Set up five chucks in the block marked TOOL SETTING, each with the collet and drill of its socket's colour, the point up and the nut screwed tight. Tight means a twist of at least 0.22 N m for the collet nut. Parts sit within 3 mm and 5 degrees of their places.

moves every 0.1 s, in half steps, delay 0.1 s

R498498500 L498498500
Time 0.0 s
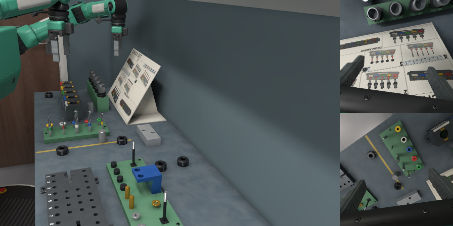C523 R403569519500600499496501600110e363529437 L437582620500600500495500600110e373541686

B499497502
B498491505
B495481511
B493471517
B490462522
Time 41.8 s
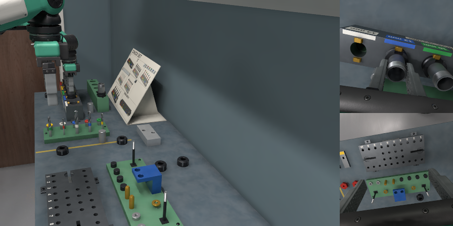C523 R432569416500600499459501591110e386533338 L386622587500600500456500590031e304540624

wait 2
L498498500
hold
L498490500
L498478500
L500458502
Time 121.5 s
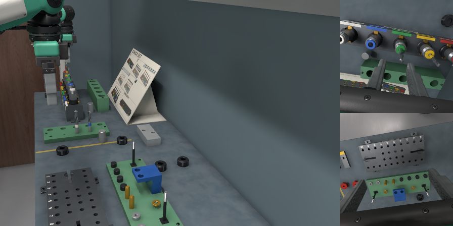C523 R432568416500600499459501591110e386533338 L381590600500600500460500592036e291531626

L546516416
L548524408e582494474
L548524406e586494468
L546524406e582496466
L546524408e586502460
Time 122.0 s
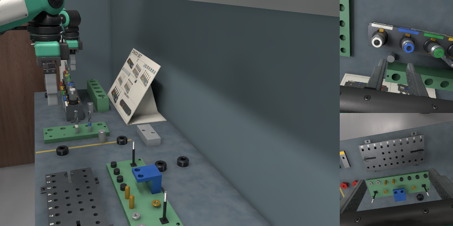C523 R432569416500600499459501591110e386533338 L395596577500600500460499592036e312529620

L548524408e588504454
L550524408e586508450
L548526408e584512446
L546526408e580510442
L546522410
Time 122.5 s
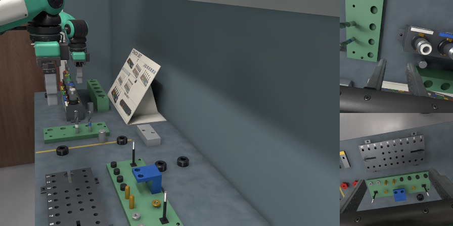C523 R432569416500600499459501591110e386533338 L407603555499600501460499592036e331530610

L546524408
L548524408
L544530416
L538538430
L526556450
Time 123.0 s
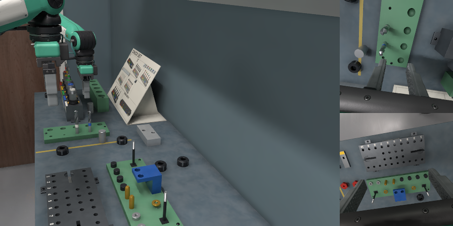C523 R432569415500600499459501591110e386533338 L421610532500600501460499592036e350534593

L512574472
L502580490e516542482
L498574500
L498556502
L498536500
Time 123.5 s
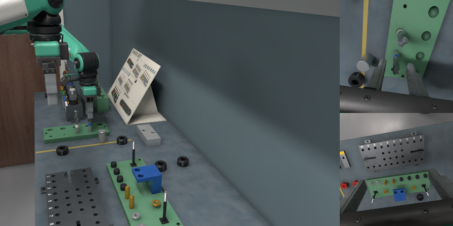C523 R432569416500600499459501591110e386533338 L424631526500600501460499592036e357546585

L498516500
hold
hold
hold
hold
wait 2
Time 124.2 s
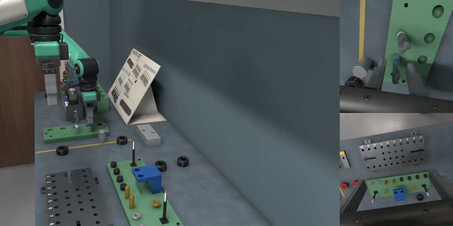C523 R432569415500600499459501591110e386533338 L424633526500600501460500592036e357547585

hold
L496496502500500500464
hold
L498498502
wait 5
L496484502
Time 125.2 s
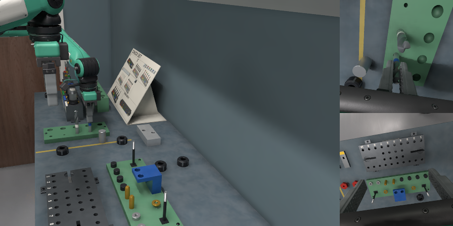C523 R432569415500600499459501591110e386533338 L424633526500600501460499592011e357547585

L496464502
L496436502
L494414508
L484412522
L472424542
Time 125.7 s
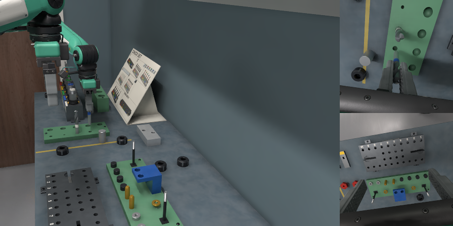C523 R432569415500600499459501591110e386533338 L423616528500600501460500592011e354539588

L458440566e452462554
L450450584
L444456592
L444458592
L444458590
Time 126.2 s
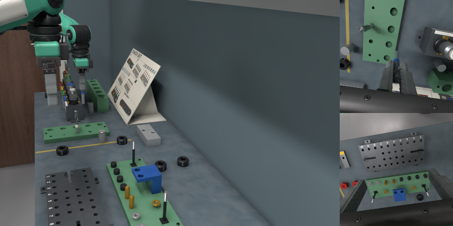C523 R432569416500600499459501591110e386533338 L411604547500600500460500592011e341532601

L444458590e422482556
L444458592e418482552
L444458592e422486544
L444458592e418492542
L446460588e422496536
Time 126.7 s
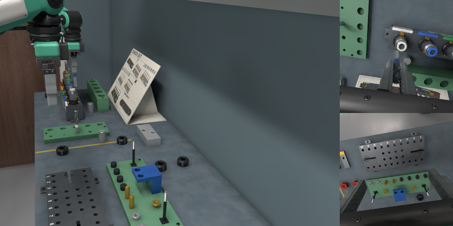C523 R432569416500600499459501591110e386534338 L395592572500600500460500592011e314527618

L452470580e430502530
L460488564e446506522
L472516544
L484538526
L494540510
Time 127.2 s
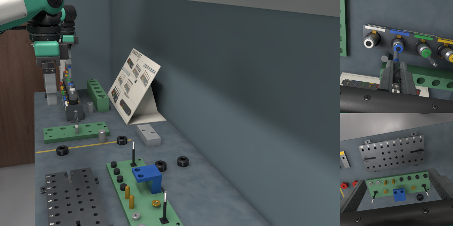C523 R432568416500600499459501591110e386533338 L386592587500600500460500592011e301528623

L496528502
hold
hold
L498498500
hold
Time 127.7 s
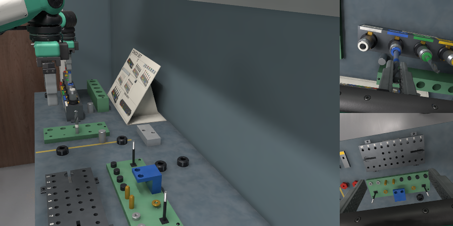C523 R432569416500600499459501591110e386533338 L386597588500600500460500592011e301531624

hold
hold
L498498498
hold
hold
hold
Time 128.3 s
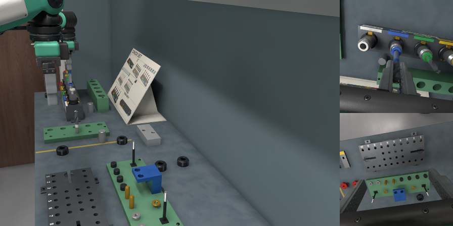C523 R432569416500600499459501591110e386533338 L386597588500600500460500592011e301531624

L498502500
L498506500
L498508500
L498508500
L498508500
L498508500
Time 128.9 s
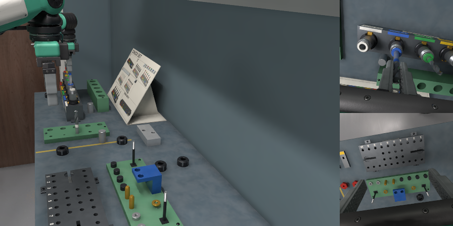C523 R432569416500600499459501591110e386533338 L386599587500600500460500592011e301532624

L498510500
L498510500
L498508500
L498508500
L498508500
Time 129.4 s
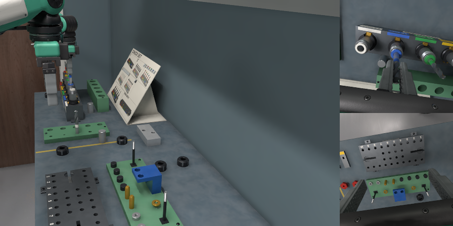C523 R432569416500600499459501591110e386533338 L386602588500600500460500592011e302533624

L498510500
L498510500
L498508500
L498508500
L498508500
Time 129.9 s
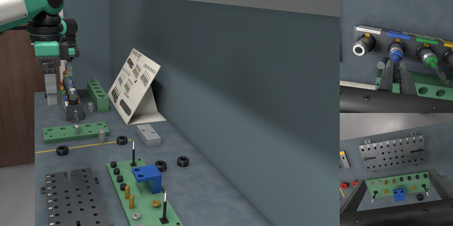C523 R432569416500600499459501591110e386533338 L386605587500600500460500592011e302534624

L498508500
L498508500
L498508500
Le504496498
hold
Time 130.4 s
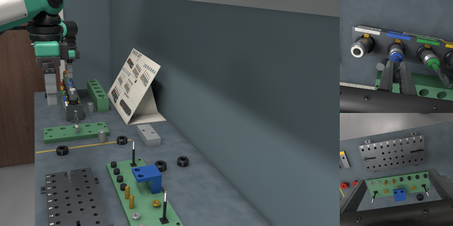C523 R432569416500600499459501591110e386533338 L386607587500600500460500592011e302535624

hold
hold
L498498500
hold
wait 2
L498500500500500500525
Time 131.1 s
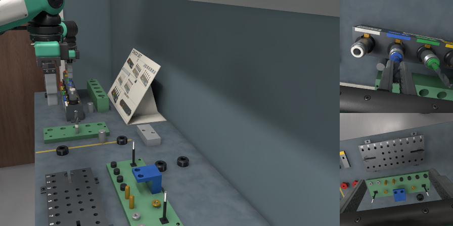C523 R432569416500600499459501591110e386534338 L386607587499600500460500592011e302534624

L498502500
hold
hold
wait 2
L496492500
L496478500
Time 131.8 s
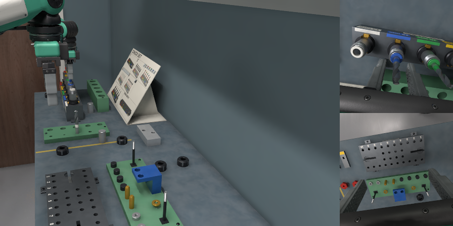C523 R432569416500600499459501591110e386534338 L386607587499600500460500592036e302535624

L498458500
L498432498
L500422492
L506432476
L514460454e532474484
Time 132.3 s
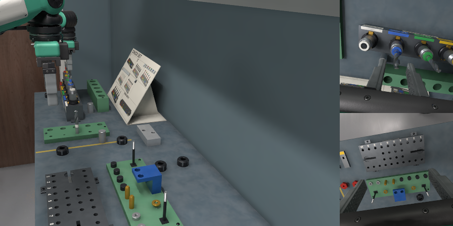C523 R432569416500600499459501591110e386534338 L387593586500600500460500592036e302529623

L524492428e554482476
L532518412e570494470
L536532400e584502462
L536534396e584504458
L534532398e582508454
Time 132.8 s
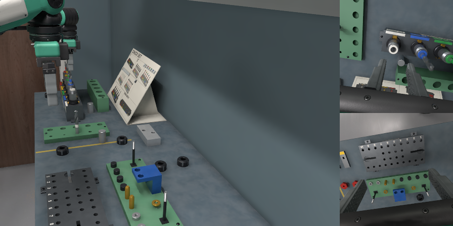C523 R432569416500600499459501591110e386534338 L395594565499600500460499592036e321527615

L534532400e582510448
L534532398e584514442
L534532398e580514438
L534534396e578516432
L532536406
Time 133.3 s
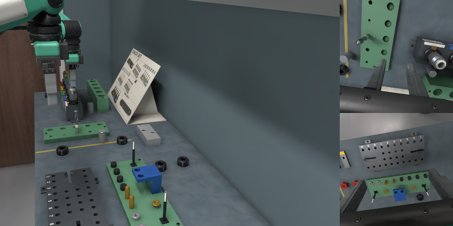C523 R432569416500600499459501591110e386533338 L406603538499600501460499592036e343529599

L528544420
L520556440
L510576466
L502588486
L498584498
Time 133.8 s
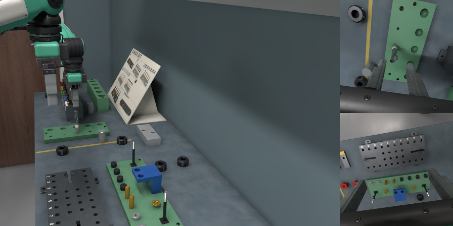C523 R432569415500600499459501591110e386533338 L412620521499600501460499592036e354540589

L498564502
L498544502500500498500e504522496
L498524500e504508494
L498508500e504504494
hold
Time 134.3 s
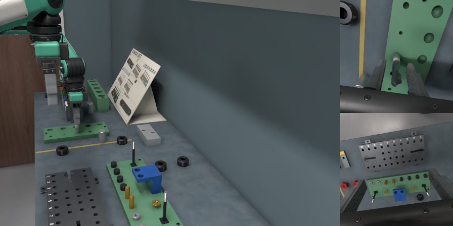C523 R432569415500600499459501591110e386534338 L412633521500600501460499592036e355545587

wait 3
L496498502500500500464
hold
hold
L498498500
hold
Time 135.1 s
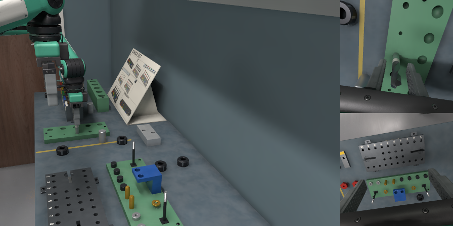C523 R432569416500600499459501591110e386534338 L412633521500600501460499592036e355545587

hold
hold
hold
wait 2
L498482502
L496464504
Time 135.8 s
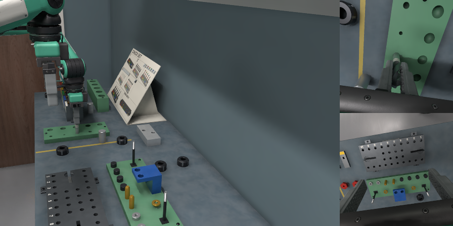C523 R432569416500600499459501591110e386534338 L412632521500600501460499592013e355545587

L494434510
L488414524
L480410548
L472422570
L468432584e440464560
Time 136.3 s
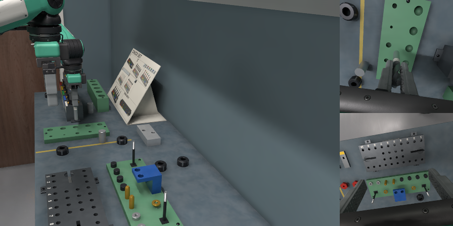C523 R432569415500600499459501591110e386534338 L409612530500600501460500592013e346534596

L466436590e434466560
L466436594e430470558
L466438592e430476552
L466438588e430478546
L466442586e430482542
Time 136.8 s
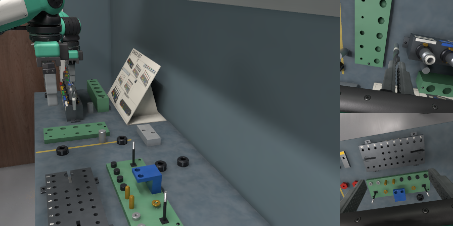C523 R432569415500600499459501591110e386534338 L400596554500600500460500592000e327526611

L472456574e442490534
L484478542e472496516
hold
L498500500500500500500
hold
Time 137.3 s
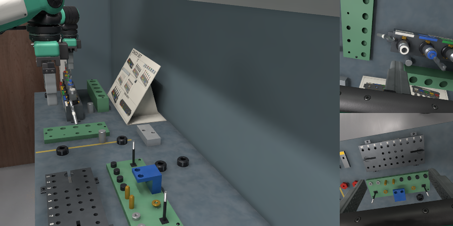C523 R432569416500600499459501591110e386534338 L396590564500600500460500592000e319525615

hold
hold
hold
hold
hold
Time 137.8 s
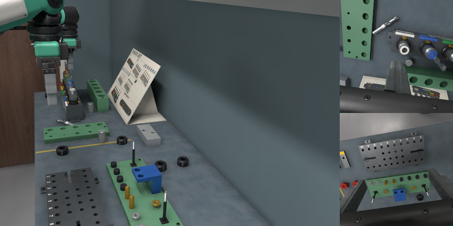C523 R432569416500600499459501591110e386534338 L396590564500600500460500592000e319525615

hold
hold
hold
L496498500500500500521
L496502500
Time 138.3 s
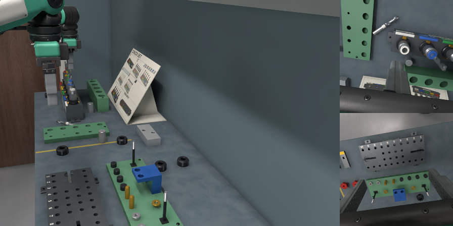C523 R432569416500600499459501591110e386534338 L396590564500600500460500592000e319525615

L494510496
L492520492
L490530488500502498500
L488540482498512492500
L486548478498524484500
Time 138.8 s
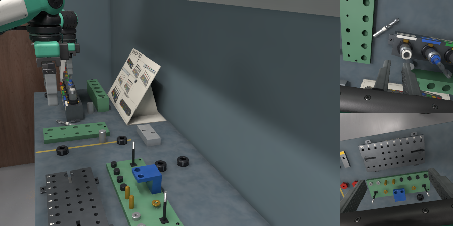C523 R432569416500600499459501591110e386534338 L395596562501600500461500592021e320527616

L486554476498530482500
L486556474498532482500
L486558474498532480500e490528510
L486556476500530480500
L488552476502530480500
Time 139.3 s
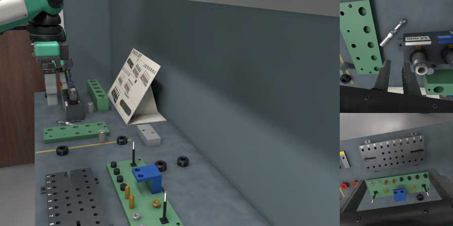C523 R432569416500600499459501591110e386534338 L392612554519598496492506599021e316536619

L488550478502528480500
L490542480502528480500
L492538484504530480500
L496532488506530478500
L498530494506528478500
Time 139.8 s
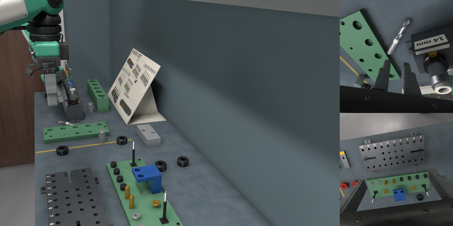C523 R432569416500600499459501591110e386534338 L390624549535594493520500598021e314543621

L500526498506528478500
L500520500508526480500
L500514500506516488500
L500508500
L500504500
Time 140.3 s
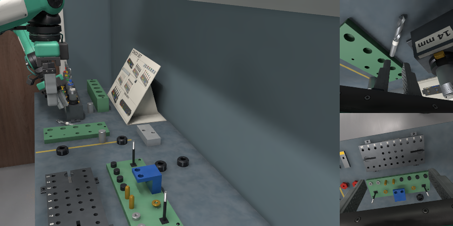C523 R432569416500600499459501591110e386534338 L391629548545589490536492593021e312548622

hold
hold
hold
L498510502500502500500
L498524502498504500500
L498542502498506500500
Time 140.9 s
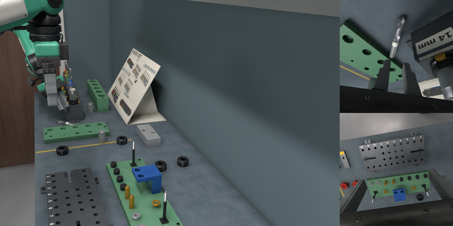C523 R432569416500600499459501591110e386534338 L391632549544589489537492592021e312549622

L498552502500506498500e508524496
L498552500500504498500
L498546498500504500500
L498536498
L498526500
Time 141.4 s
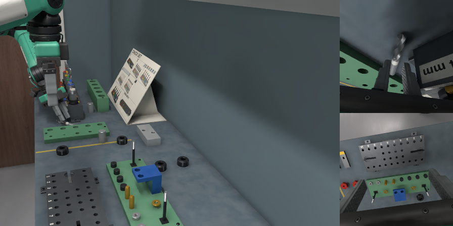C523 R432569416500600499459501591110e386533338 L391644549544589487541492591021e314556621

L496518502
L498510502
hold
L498500500
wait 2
L498500500
L498502500
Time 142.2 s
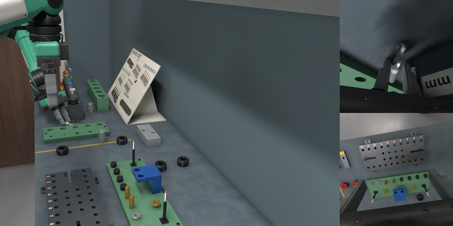C523 R432569416500600499459501591110e386533338 L391647549544589487541492591021e314558621

hold
hold
L496500500500500500479
hold
hold
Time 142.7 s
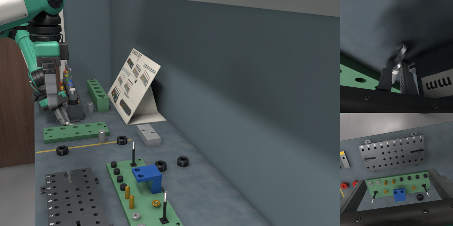C523 R432569416500600499459501591110e386533338 L391648549544589487541492591013e314558621

hold
hold
hold
L498490502
L498480502
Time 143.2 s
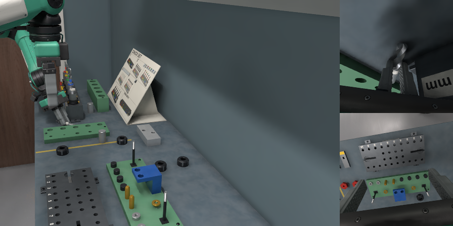C523 R432569416500600499459501591110e386533338 L391647549544589487541492591013e314558621

L498458500
L498442500498498500500
L496426498490492508500
L494422496480488516500
L492426494476486520500e488450504
